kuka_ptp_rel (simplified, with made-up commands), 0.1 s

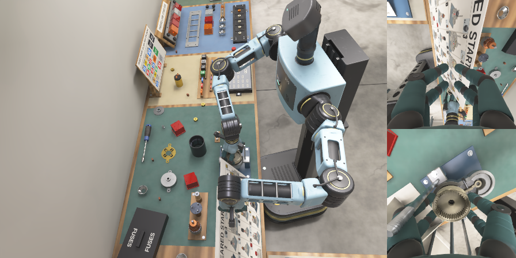R joints 75 -2 -92 85 -105 87 42, 376 104 893, 0 0 -100, -71 -71 0, 53, tips 19 -35 131, 19 35 131, -19 35 131, -19 -35 131. L joints 113 75 -102 90 -74 101 2, 450 413 1086, -4 -17 -98, 97 -25 0, 10, tips 18 13 131, 19 -13 131, -19 -13 131, -19 13 131. Torso joints 724. Base. Camera 503 829 2124, 2 -60 -80, -97 18 -16

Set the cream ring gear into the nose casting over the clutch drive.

R: PTP_REL {A1 -0.22, A2 0.14, A3 -0.19, A4 0.05, A5 -0.25, A6 -0.41, A7 -0.04}
R: GRIP(38.2)
L: GRIP(9.7)
